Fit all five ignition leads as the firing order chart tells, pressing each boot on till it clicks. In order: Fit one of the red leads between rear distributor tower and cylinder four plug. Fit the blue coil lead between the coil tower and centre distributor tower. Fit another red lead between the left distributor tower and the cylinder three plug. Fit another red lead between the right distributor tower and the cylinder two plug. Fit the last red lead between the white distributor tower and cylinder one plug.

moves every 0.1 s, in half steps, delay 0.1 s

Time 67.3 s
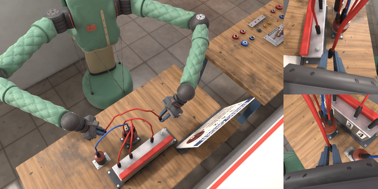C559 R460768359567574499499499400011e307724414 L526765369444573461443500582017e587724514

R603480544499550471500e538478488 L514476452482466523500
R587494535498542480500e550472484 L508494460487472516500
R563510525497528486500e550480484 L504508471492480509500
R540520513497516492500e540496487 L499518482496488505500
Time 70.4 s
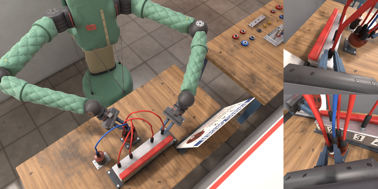C559 R478778365575561476470500404017e317722410 L528779360446561442428501569017e587736514

hold
R497512503e515498496 L497510503
R497502503e512494497 L497500503
R497496503e512496497 L497494503
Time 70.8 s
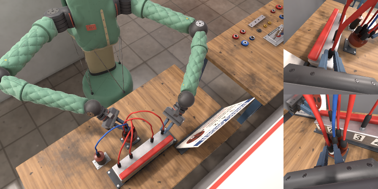C559 R478778365574563477470500404017e317721410 L528779360446562443428500569017e587735514

R497492503e512498497 L497490503
hold
hold
hold
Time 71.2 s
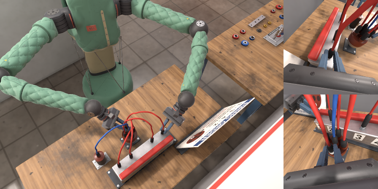C559 R478778365574564477471500404017e317720411 L528779360446563444428500569017e587734514

R497492503500500500510 L497490503500500500510
R497494503498500499509 L497492503500500500509
hold
hold
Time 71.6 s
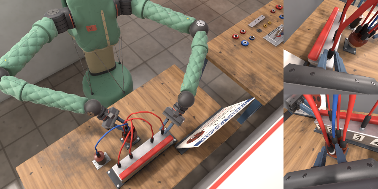C559 R478777365574563477470500404026e316719411 L527777360446563444428500569026e587734514

hold
L502502501
hold
hold
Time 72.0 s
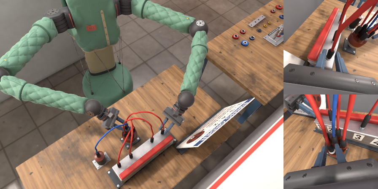C559 R478777365574563477470500404026e317720411 L527778360446563444428500569026e587734514

R496492505 L501492507
R488486508 L506484511
R474472511500500500504 L517472520500500500504
R456456516 L529454534
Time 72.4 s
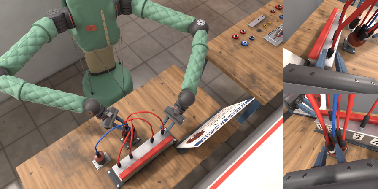C559 R476775366574563477471500404027e314719412 L529776362446563444428500569026e589733516

R442442519500500500513 L539442545500500500514e516482533
R439438522 L542436549
R446446518500500500506e462488518 L539446541500500500506
R464466513 L527466529
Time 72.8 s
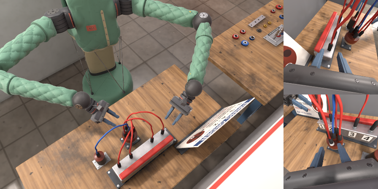C559 R463763370574563477470499404046e301715418 L538763371446563444428500569046e594727526

R480482507 L515482515
R492494503
L501496503
hold
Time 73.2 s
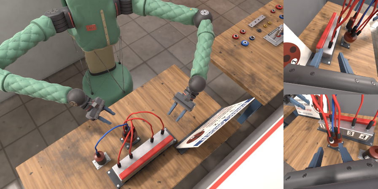C559 R461761370574563477470500404046e299715419 L540762373446563444428500569046e595727528

hold
hold
hold
hold
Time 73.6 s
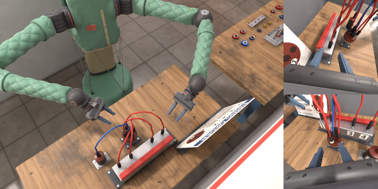C559 R461760370574563477470500404046e299715419 L540761373446563444428500569046e595727528

hold
hold
hold
hold
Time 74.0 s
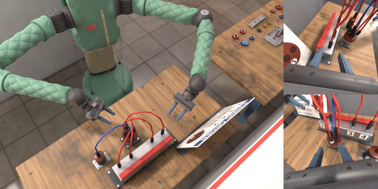C559 R461761370574563477470500404046e299715419 L540761373446563444428500569046e595727528

hold
hold
hold
hold
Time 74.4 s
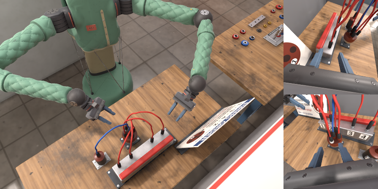C559 R461761370574563477470500404046e299715419 L540761373446563444428500569046e595727528

done
